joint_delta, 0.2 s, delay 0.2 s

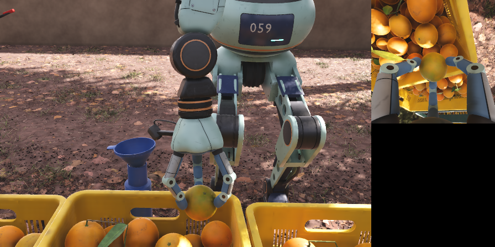R joints 21 71 82 62 14 157, 474 -176 351, 17 8 -98, -54 84 -3, 56, tips 0 -36 146, 32 18 146, -30 17 146. Torso joints 78. Camera 993 -185 690, -93 -3 -36, -4 100 1

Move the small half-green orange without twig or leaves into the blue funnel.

R572422634569508353485t500510498i487492496m511494497
